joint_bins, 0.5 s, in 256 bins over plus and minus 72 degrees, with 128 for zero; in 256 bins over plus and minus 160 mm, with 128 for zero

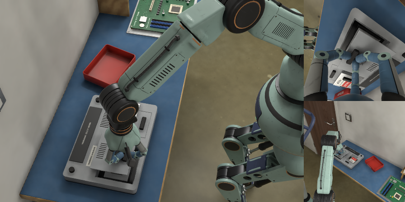R joints -43 37 81 -8 55 44, 411 391 57, 0 -1 -100, 100 6 0, 10, tips 0 -17 132, 7 8 128, -7 8 129. Torso joints 243. Base. Camera 182 904 1052, 17 -58 -80, -96 -27 0

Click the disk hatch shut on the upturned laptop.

127 128 130 128 126 129 0 128 128 128 128 128 128 128 128 128 128 128 128 128
